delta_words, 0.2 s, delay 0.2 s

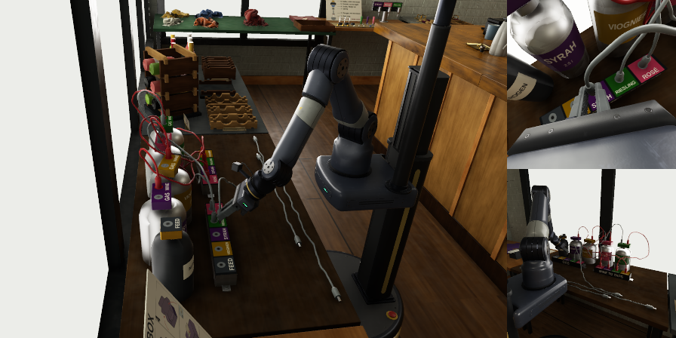R -50 764 1065, -68 73 6, 10 1 99, 16. Base. Camera 891, 3 49 87, 100 -6 0

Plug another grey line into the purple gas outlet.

R left 11 down 4 away 1 tipaway 1 ccw 1 tipleft 1 close 16 B500500500
